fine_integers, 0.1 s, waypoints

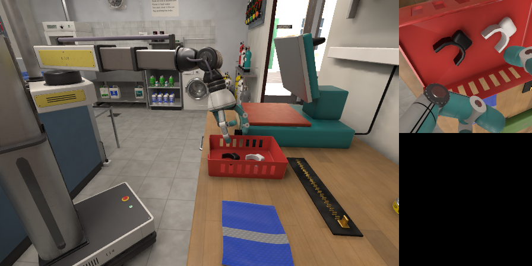R 388 -722 975, 4 -38 -93, 8 -92 38, 73, tips 0 29 102, 46 26 147, -45 26 147. Camera -57 -1094 1247, 58 69 -42, 76 -65 -1
38837,-72218,97527,27521,1236,263,7315,0,2866,10224,4602,2611,14653,-4527,2590,14652

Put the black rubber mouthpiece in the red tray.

38839,-72225,101141,27612,1269,347,7338,0,2853,10154,4607,2633,14663,-4530,2605,14644
